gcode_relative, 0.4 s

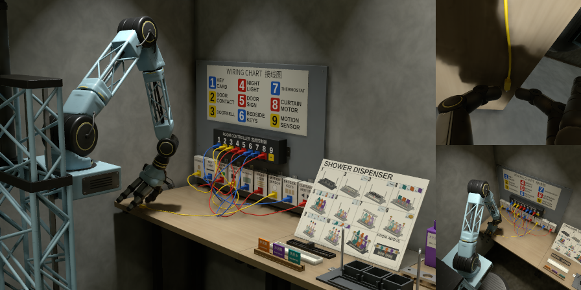R 508 210 26, -18 39 -91, -97 -21 10, 23, tips 0 -24 158, 30 125 157, 0 22 160, -30 125 157. Base. Camera -885 -1632 700, 69 70 -18, 71 -70 0

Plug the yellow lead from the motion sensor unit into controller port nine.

G91 G1 X-2.1 Y-2.6 Z-15.9 A0.2 B0.0 C2.9 S22.5
